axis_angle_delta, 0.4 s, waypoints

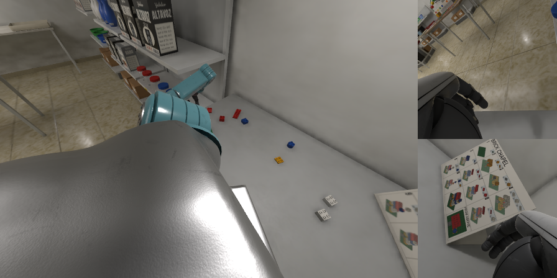R 469 -300 237, 0 0 -100, 96 29 0, 51, tips 15 14 124, 21 80 125, 4 79 125. L 119 739 113, 0 0 -100, 93 -36 0, 52, tips 15 -1 124, 15 -93 126, 6 -43 74. Base. Head 78 49. Camera 91 76 583, 14 65 -75, 98 -21 0

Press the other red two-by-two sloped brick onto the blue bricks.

right position: 0.0 0.0 0.0; gripper: 5.1; thumb: 0.0 -0.1 0.0; index: 0.0 0.0 0.0; middle: 0.0 0.0 0.0
left position: -0.5 2.0 -5.7; rotation: 0.04 0.01 1.00 11.2; thumb: 0.0 0.0 0.0; index: 0.0 -0.1 0.0; middle: 0.0 0.0 0.0
